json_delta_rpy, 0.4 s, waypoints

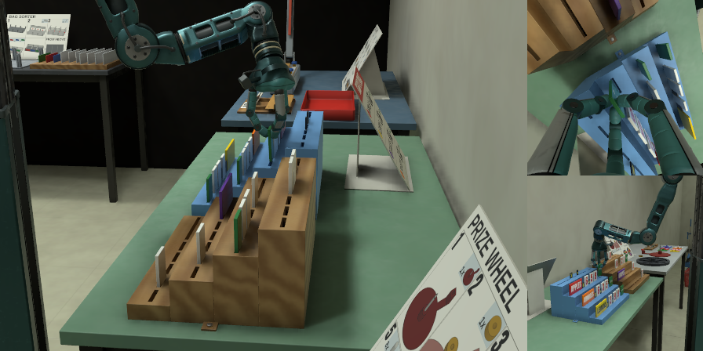R 471 -78 182, 0 0 -100, -18 98 0, 9, tips 0 -13 151, 10 6 151, -11 7 152. Base. Camera 143 -1437 519, 21 93 -30, 97 -22 -1

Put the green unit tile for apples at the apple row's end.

{"arm": {"position": {"x": 0.0, "y": 0.4, "z": -4.5}, "rotation": {"roll": 0.2, "pitch": -0.2, "yaw": 0.0}, "grip": 0.00, "thumb": {"thumb_x": 0.0, "thumb_y": 3.5, "thumb_z": -1.3}, "index": {"index_x": -7.5, "index_y": -4.7, "index_z": -3.6}, "middle": {"middle_x": 4.4, "middle_y": -3.1, "middle_z": -2.5}}}
